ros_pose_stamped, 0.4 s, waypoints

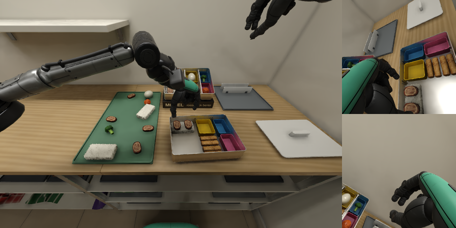R 527 -221 362, 57 0 -82, 82 0 57, 14, tips 15 32 124, 24 62 126, 7 62 125, -10 40 66, -21 40 59. L 452 -51 144, 0 0 -100, -45 89 -1, 45, tips 15 -5 124, 15 -88 126, 6 -43 74, -10 -40 66, -22 -39 60. Base. Head 0 34. Camera 153 -1 400, 74 -1 -67, -1 -100 0
right_pose: {position: {x: 0.5266, y: -0.2208, z: 0.3617}, orientation: {x: 0.676, y: 0.673, z: 0.212, w: 0.212}}
right_gripper: {position: 0.0145}
right_thumb: {thumb_x: 0.0150, thumb_y: 0.0321, thumb_z: 0.1243}
right_index: {index_x: 0.0238, index_y: 0.0616, index_z: 0.1257}
right_middle: {middle_x: 0.0066, middle_y: 0.0616, middle_z: 0.1249}
right_ring: {ring_x: -0.0101, ring_y: 0.0399, ring_z: 0.0660}
right_little: {little_x: -0.0215, little_y: 0.0395, little_z: 0.0592}
left_pose: {position: {x: 0.4524, y: -0.0507, z: 0.1442}, orientation: {x: -0.232, y: 0.973, z: -0.002, w: 0.002}}
left_gripper: {position: 0.0454}
left_thumb: {thumb_x: 0.0145, thumb_y: -0.0052, thumb_z: 0.1245}
left_index: {index_x: 0.0150, index_y: -0.0878, index_z: 0.1256}
left_middle: {middle_x: 0.0062, middle_y: -0.0434, middle_z: 0.0743}
left_ring: {ring_x: -0.0103, ring_y: -0.0399, ring_z: 0.0664}
left_little: {little_x: -0.0218, little_y: -0.0387, little_z: 0.0598}
base: {forward: 0.0000, left: 0.0000, turn_left: 0.000}
head: {pan: -0.006, tilt: 0.591}

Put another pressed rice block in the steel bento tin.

right_pose: {position: {x: 0.5265, y: -0.2208, z: 0.3618}, orientation: {x: 0.676, y: 0.673, z: 0.212, w: 0.212}}
right_gripper: {position: 0.0150}
right_thumb: {thumb_x: 0.0149, thumb_y: 0.0312, thumb_z: 0.1246}
right_index: {index_x: 0.0239, index_y: 0.0621, index_z: 0.1258}
right_middle: {middle_x: 0.0065, middle_y: 0.0609, middle_z: 0.1257}
right_ring: {ring_x: -0.0102, ring_y: 0.0404, ring_z: 0.0656}
right_little: {little_x: -0.0213, little_y: 0.0396, little_z: 0.0592}
left_pose: {position: {x: 0.4726, y: -0.0208, z: 0.1942}, orientation: {x: -0.441, y: 0.897, z: -0.002, w: 0.003}}
left_gripper: {position: 0.0456}
left_thumb: {thumb_x: 0.0145, thumb_y: -0.0050, thumb_z: 0.1244}
left_index: {index_x: 0.0150, index_y: -0.0881, index_z: 0.1256}
left_middle: {middle_x: 0.0063, middle_y: -0.0433, middle_z: 0.0735}
left_ring: {ring_x: -0.0095, ring_y: -0.0408, ring_z: 0.0657}
left_little: {little_x: -0.0209, little_y: -0.0386, little_z: 0.0600}
base: {forward: 0.0004, left: 0.0001, turn_left: 0.000}
head: {pan: 0.008, tilt: 0.577}
